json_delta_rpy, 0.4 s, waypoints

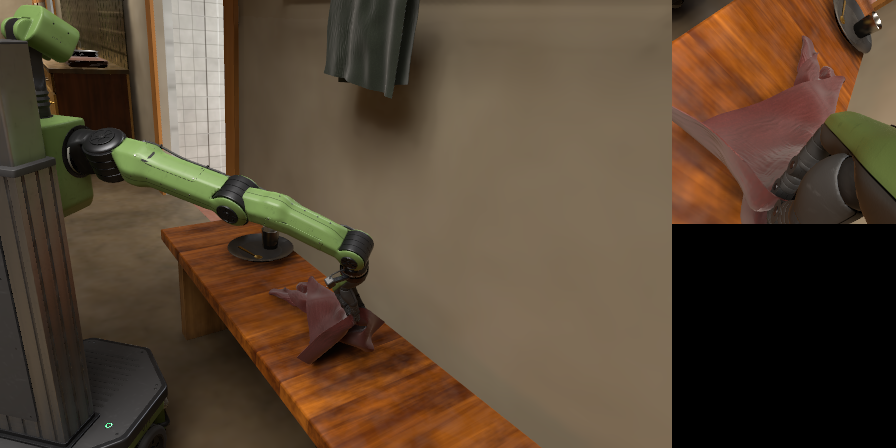R 79 -786 159, 1 -41 -91, 76 60 -26, 0, tips 16 42 125, 22 52 126, 4 49 125, -12 47 122. Camera -913 -887 796, 92 15 -37, 19 -98 7

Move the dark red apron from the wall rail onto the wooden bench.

{"arm": {"position": {"x": -0.3, "y": -0.7, "z": -84.3}, "thumb": {"thumb_x": 2.7, "thumb_y": 29.9, "thumb_z": -14.0}, "index": {"index_x": -3.2, "index_y": -20.9, "index_z": -9.3}, "middle": {"middle_x": 0.7, "middle_y": -7.8, "middle_z": -4.2}, "ring": {"ring_x": 0.0, "ring_y": 0.7, "ring_z": 0.0}}}
